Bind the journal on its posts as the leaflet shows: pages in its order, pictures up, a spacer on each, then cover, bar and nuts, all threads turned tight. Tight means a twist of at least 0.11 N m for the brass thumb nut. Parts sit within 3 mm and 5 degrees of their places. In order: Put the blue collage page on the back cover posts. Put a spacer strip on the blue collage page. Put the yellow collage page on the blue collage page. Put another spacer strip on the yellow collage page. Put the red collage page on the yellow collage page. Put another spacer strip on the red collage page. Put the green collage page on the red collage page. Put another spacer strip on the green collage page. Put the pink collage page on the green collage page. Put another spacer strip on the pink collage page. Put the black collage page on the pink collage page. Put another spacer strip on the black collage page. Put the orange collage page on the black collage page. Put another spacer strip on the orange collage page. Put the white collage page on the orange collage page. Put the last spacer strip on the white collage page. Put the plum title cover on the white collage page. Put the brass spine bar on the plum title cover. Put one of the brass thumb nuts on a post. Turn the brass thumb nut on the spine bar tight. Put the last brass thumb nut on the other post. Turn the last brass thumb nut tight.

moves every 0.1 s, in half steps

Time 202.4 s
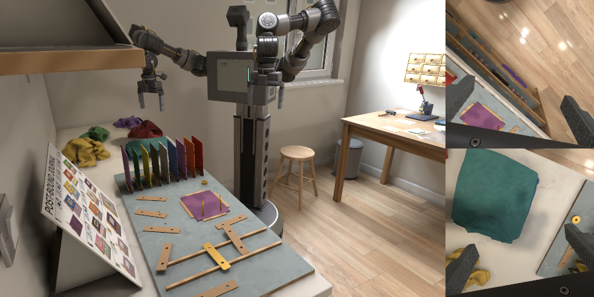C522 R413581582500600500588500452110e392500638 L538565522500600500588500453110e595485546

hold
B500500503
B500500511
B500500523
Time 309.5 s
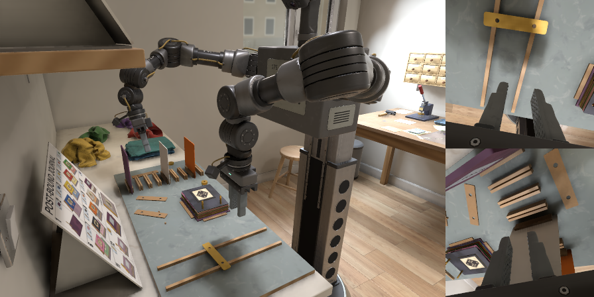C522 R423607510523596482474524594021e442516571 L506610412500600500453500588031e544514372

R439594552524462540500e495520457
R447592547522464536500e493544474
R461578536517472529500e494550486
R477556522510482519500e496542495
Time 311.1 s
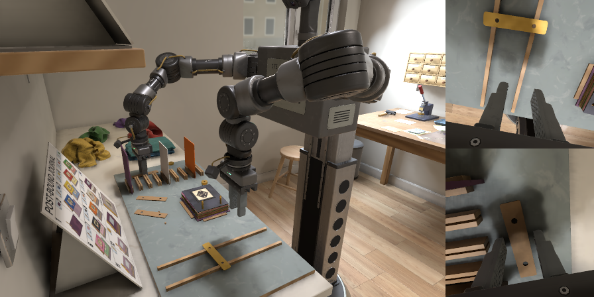C522 R413635521500600500449500586036e440531564 L506610412500600500453500588031e544514372

R500512500
hold
hold
hold
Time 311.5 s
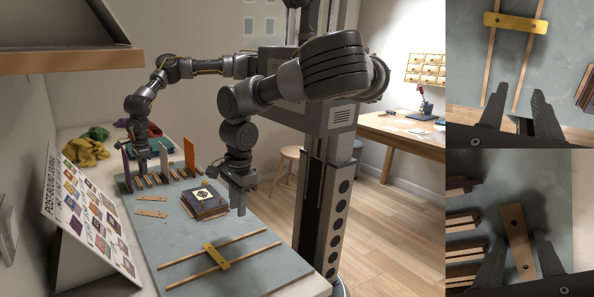C522 R413636521500600500449500586036e440532564 L506610412500600500453500588031e544514372

hold
hold
hold
hold
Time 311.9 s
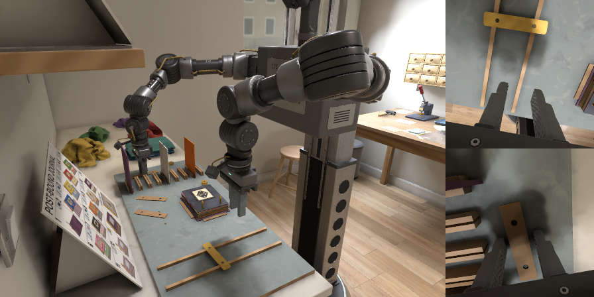C522 R413636521500600500449500586036e440532564 L506610412500600500453500588031e544514372

hold
R502500501500500500464
hold
hold
hold
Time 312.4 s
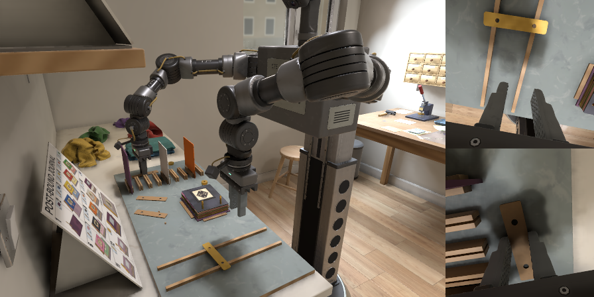C522 R413636521500600500449500586023e440532564 L506610412500600500453500588031e544514372

R500496500
R501488498
R502472492
R505454478
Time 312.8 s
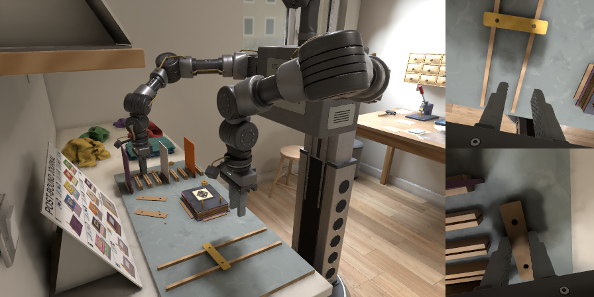C522 R413635521500600500449500586023e440531564 L506610412500600500453500588031e544514372

R513444457498500499500
R525446430497502501500
R537454411
R548464399498502499500
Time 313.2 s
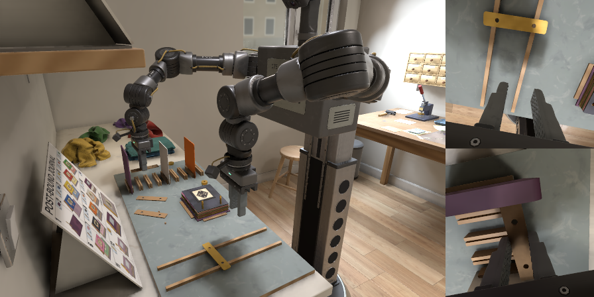C522 R418623508499600499450501586023e441525558 L506610412500600500453500588031e544514372

R557472399
R564476403498502499500e514484426
R571478406
R577480412
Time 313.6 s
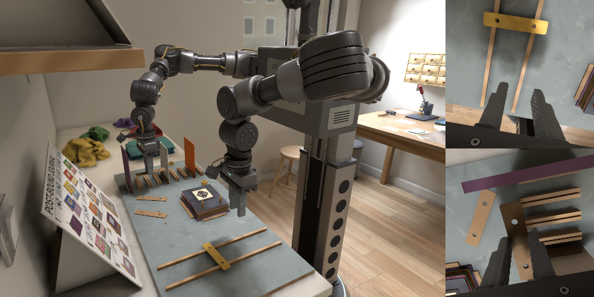C522 R430618488500600498451502587023e443522543 L506610412500600500453500588031e544514372

R584482417498502499500
R589484424
R596486433
R603488445503502499500
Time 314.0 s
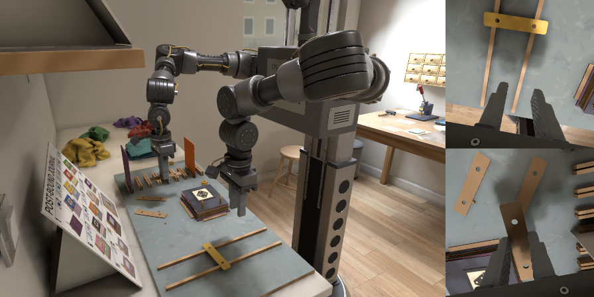C522 R448615472500600497451503587023e447522530 L506610412500600500453500588031e544514372

R611488456
R615490470e528486447
R612494484503500499500e531474449
R602500494e528484454
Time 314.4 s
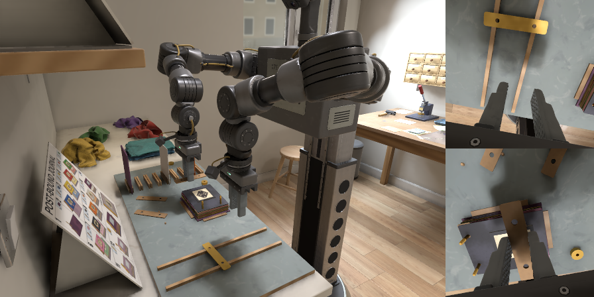C522 R471613465500600498452501588023e453519519 L506610412500600500453500588031e544514372

R584506499503502499500e526500459
R556510497
R529508497
R511504497
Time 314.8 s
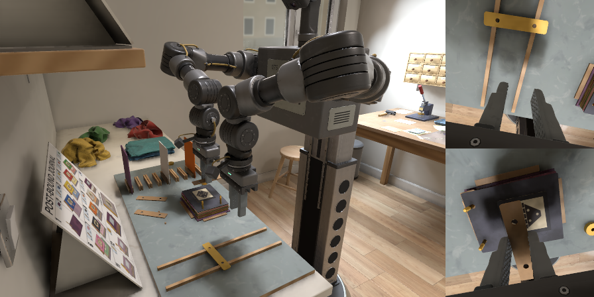C522 R483614464500600500453500588023e457519513 L507610412500600500453500588031e544514372

hold
hold
hold
R501502485
R505506469
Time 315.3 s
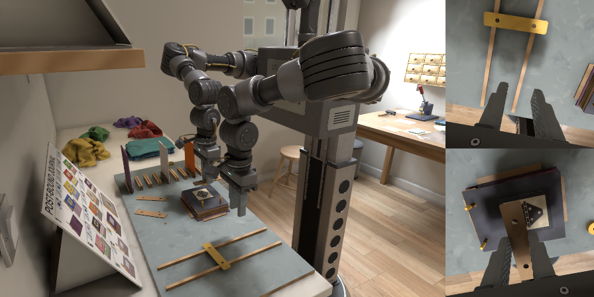C522 R484614463500600499453501588023e457520512 L506610412500600500453500588031e544514372

R510512446
R511516436
R511518436
R508518450
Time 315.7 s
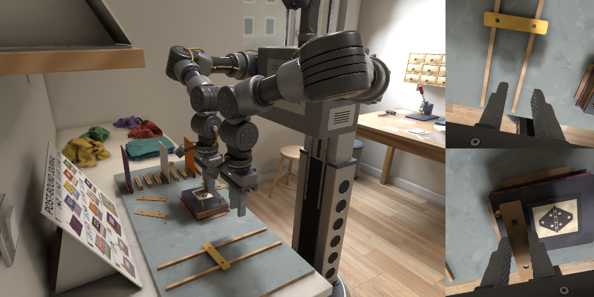C522 R486617451501600500453500588023e464523502 L507610412500600500453500588031e544514372

R505516469
R501514485
hold
hold
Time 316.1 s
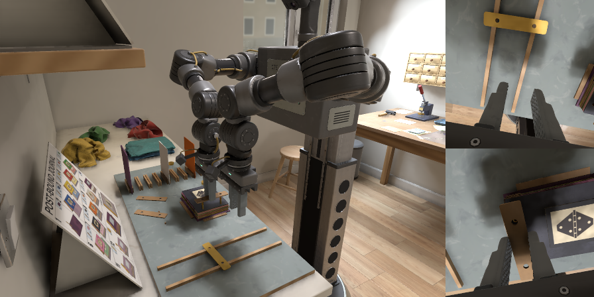C522 R486620447500600500453500588023e467525499 L506610412500600500453500588031e544514372

hold
hold
R500504500
R500508500
R500510500
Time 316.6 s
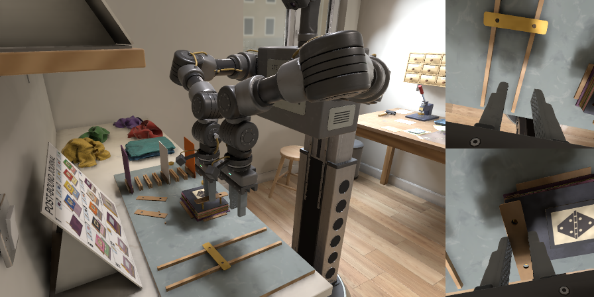C522 R486621447500600500453501588023e467526499 L506610412500600500453500588031e544514372

R499510502
R500510500
R500512500
R500510500
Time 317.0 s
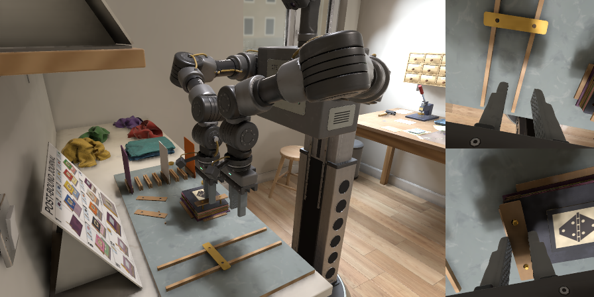C522 R486623447500600500453500588023e467528499 L506610412500600500453500588031e544514372

R500510500
R500510500
R502512501
R500500500
